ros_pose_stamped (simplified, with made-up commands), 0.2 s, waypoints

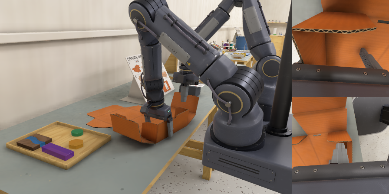R 376 -108 123, -3 13 -99, -100 8 4, 0. L 397 55 18, -4 -21 -98, 100 -4 -4, 100. Base. Camera -119 885 462, 56 -78 -29, -81 -59 2
right_pose: {position: {x: 0.3763, y: -0.1084, z: 0.1228}, orientation: {x: -0.677, y: 0.733, z: 0.059, w: 0.033}}
right_gripper: {position: 0.0000}
left_pose: {position: {x: 0.3967, y: 0.0550, z: 0.0183}, orientation: {x: 0.714, y: 0.692, z: -0.088, w: 0.061}}
left_gripper: {position: 0.0995}
base: {forward: 0.0000, left: 0.0000, turn_left: 0.000}

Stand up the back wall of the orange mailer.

right_pose: {position: {x: 0.4050, y: -0.1099, z: 0.1312}, orientation: {x: -0.587, y: 0.808, z: 0.053, w: -0.016}}
right_gripper: {position: 0.0400}
left_pose: {position: {x: 0.3969, y: 0.0554, z: 0.0127}, orientation: {x: 0.712, y: 0.693, z: -0.096, w: 0.051}}
left_gripper: {position: 0.1002}
base: {forward: 0.0000, left: -0.0002, turn_left: 0.000}
